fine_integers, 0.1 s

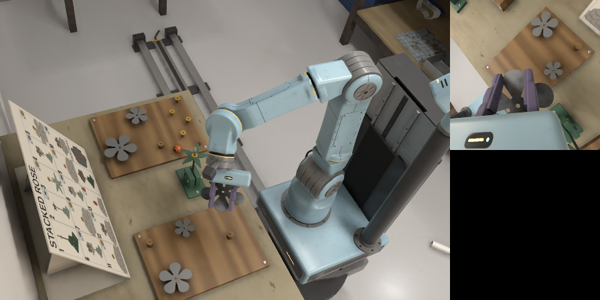R 456 62 141, 37 62 -70, 85 -53 -2, 36. Camera 799 595 1166, -34 -52 -79, -90 41 11
45578,6210,14061,-22606,-12405,-9411,3559

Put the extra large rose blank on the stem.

46267,1238,16059,-22774,-12037,-9427,2587
